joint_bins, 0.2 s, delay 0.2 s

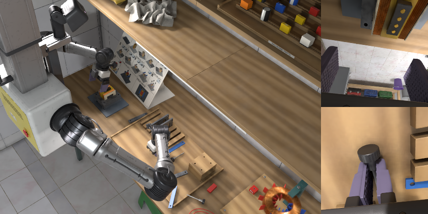R joints 39 59 -69 112 62 -72 -36, 402 -289 25, 1 12 -99, 100 -6 0, 10. L joints 61 41 -75 112 86 -102 66, 400 173 149, -34 2 -94, -6 -100 0, 94. Torso joints 386. Base. Camera -344 -1048 1544, 47 47 -74, 73 -68 3

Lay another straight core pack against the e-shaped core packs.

128 128 128 128 128 128 128 59 128 128 128 128 128 128 128 255 128 128 128 128
